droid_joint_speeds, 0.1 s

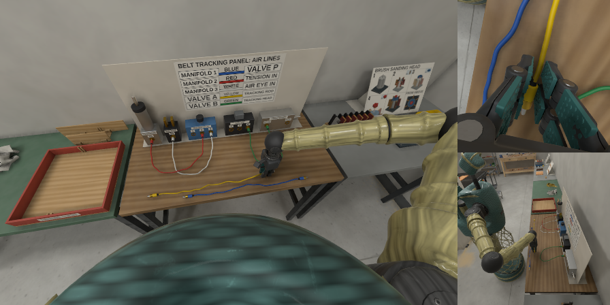R joints 91 53 61 125 -108 -66 155, 550 -207 42, 1 0 -100, 98 19 1, 13. Torso joints 781. Base. Head -3 53. Camera 125 -5 781, 60 -3 -80, -5 -100 0

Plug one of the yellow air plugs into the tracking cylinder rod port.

[0.22, 0.17, 0.09, -0.17, 0.34, -0.13, -1.31, 1.00, -0.015, 0.000, 0.000, 0.00, 0.00, 0.00]
